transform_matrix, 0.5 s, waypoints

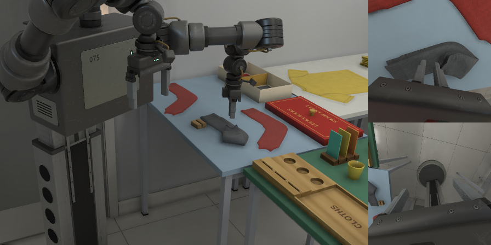R 315 -36 380, 0 0 -100, 0 -100 0, 110. L 163 614 65, 5 -5 -100, 68 -73 7, 20. Base. Camera 1056 -813 822, -56 70 -43, 77 64 3
right matrix: 1.000 0.000 -0.001 0.315 0.000 -1.000 0.000 -0.036 -0.001 0.000 -1.000 0.380; gripper: 0.110
left matrix: 0.733 0.678 0.051 0.163 0.680 -0.731 -0.050 0.614 0.003 0.071 -0.997 0.065; gripper: 0.020
base: 0.000 0.000 0.000

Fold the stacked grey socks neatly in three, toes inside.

right matrix: 1.000 0.000 0.000 0.315 0.000 -1.000 0.000 -0.036 0.000 0.000 -1.000 0.380
left matrix: 0.295 0.950 0.099 0.048 0.955 -0.294 -0.032 0.636 -0.001 0.104 -0.995 0.084; gripper: 0.055
